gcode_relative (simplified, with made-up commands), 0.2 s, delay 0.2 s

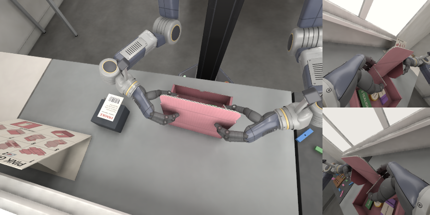R 524 -96 198, -31 88 -36, 95 30 -9, 52, tips 13 8 124, 21 75 125, 4 75 125, -13 75 122, -27 83 111. L 524 62 197, -29 -89 -37, -96 27 8, 49, tips 14 -12 124, 21 -78 125, 4 -75 125, -12 -75 122, -27 -78 109. Base. Camera 713 -28 682, -34 -21 -92, -28 95 -11

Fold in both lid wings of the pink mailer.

T1 G91 G1 X1.4 Y3.7 Z0.2 A0.2 B-1.3 C-3.1 S44.1
T1 M100 (index) 0.0 -3.2 0.0
T1 M100 (middle) 0.0 -3.2 0.0
T1 M100 (ring) 0.0 -3.8 0.0
T2 G91 G1 X2.2 Y-4.1 Z-0.3 A-0.3 B-1.3 C3.2 S45.7
T2 M100 (thumb) 0.2 -5.1 -0.1
T2 M100 (index) 0.0 2.1 0.0
T2 M100 (middle) 0.0 -2.7 -0.5
T2 M100 (ring) 0.0 -1.4 0.0
